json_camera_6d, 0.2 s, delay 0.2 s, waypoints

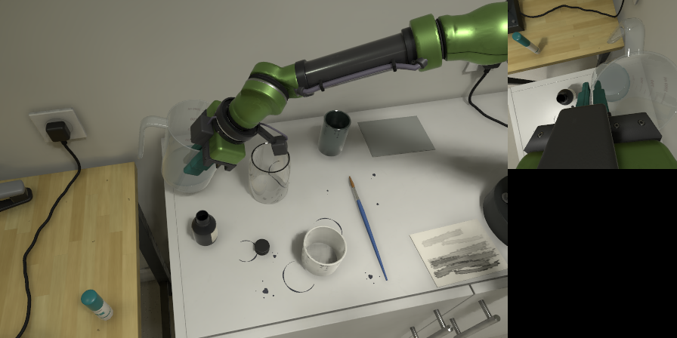R -104 -8 666, -57 46 69, -12 -87 48, 9. Camera 667, 2 -59 -81
{"arm": {"position": [-0.104, -0.008, 0.666], "rotation": [-0.816, -0.192, -0.546, -0.117, -0.870, 0.480], "gripper": 0.009}}

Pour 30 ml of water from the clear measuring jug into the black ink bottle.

{"arm": {"position": [-0.134, 0.048, 0.624], "rotation": [-0.626, -0.288, -0.725, -0.138, -0.874, 0.466], "gripper": 0.000}}
